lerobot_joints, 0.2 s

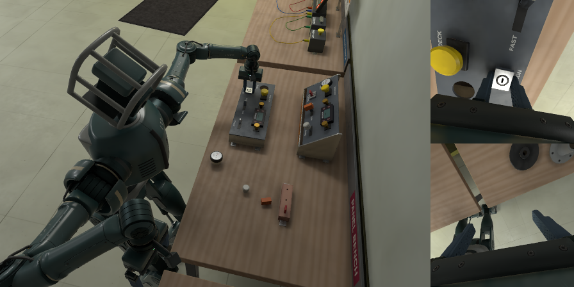R joints 151 70 -114 110 -60 114 -138, 326 -352 322, 1 0 -100, 0 -100 0, 110. L joints 85 108 -91 80 -87 84 -108, 225 685 67, 0 1 -100, -98 -18 0, 32. Torso joints 380. Base. Camera 595 -599 1107, -27 62 -73, 92 40 0
{"right_j1.pos": 151.1, "right_j2.pos": 70.5, "right_j3.pos": -114.5, "right_j4.pos": 110.2, "right_j5.pos": -59.7, "right_j6.pos": 114.4, "right_j7.pos": -138.0, "right_grip.pos": 100, "left_j1.pos": 84.6, "left_j2.pos": 108.2, "left_j3.pos": -91.3, "left_j4.pos": 80.2, "left_j5.pos": -87.3, "left_j6.pos": 84.0, "left_j7.pos": -107.9, "left_grip.pos": 29, "t1.pos": 380.4, "forward.pos": 0.0, "left.pos": 0.0, "turn_left.pos": 0.0}

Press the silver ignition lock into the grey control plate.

{"right_j1.pos": 151.1, "right_j2.pos": 69.7, "right_j3.pos": -114.4, "right_j4.pos": 109.7, "right_j5.pos": -59.4, "right_j6.pos": 114.4, "right_j7.pos": -137.8, "right_grip.pos": 100, "left_j1.pos": 84.2, "left_j2.pos": 108.1, "left_j3.pos": -92.4, "left_j4.pos": 80.4, "left_j5.pos": -86.9, "left_j6.pos": 82.7, "left_j7.pos": -107.8, "left_grip.pos": 1, "t1.pos": 378.8, "forward.pos": 0.0, "left.pos": -0.1, "turn_left.pos": 0.0}
